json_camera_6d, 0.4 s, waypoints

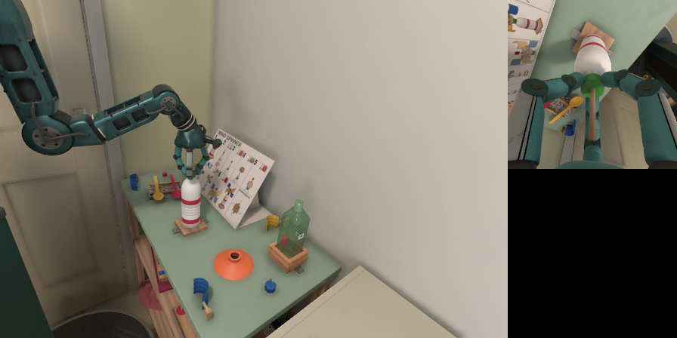R -202 10 785, -11 89 43, -78 19 -59, 24, tips 0 -20 152, 18 10 152, -17 10 152. Base. Camera 587, 11 -90 -43
{"arm": {"position": [-0.202, 0.010, 0.785], "rotation": [0.612, 0.404, -0.680, -0.784, 0.192, -0.591], "gripper": 0.024, "thumb": [0.000, -0.020, 0.152], "index": [0.018, 0.010, 0.152], "middle": [-0.017, 0.010, 0.152]}, "base": [0.000, 0.000, 0.000]}

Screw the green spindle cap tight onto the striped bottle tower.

{"arm": {"position": [-0.203, 0.010, 0.784], "rotation": [0.736, 0.367, -0.569, -0.667, 0.251, -0.701], "gripper": 0.029, "thumb": [0.000, -0.023, 0.152], "index": [0.020, 0.012, 0.153], "middle": [-0.019, 0.011, 0.152]}, "base": [0.000, 0.000, 0.000]}
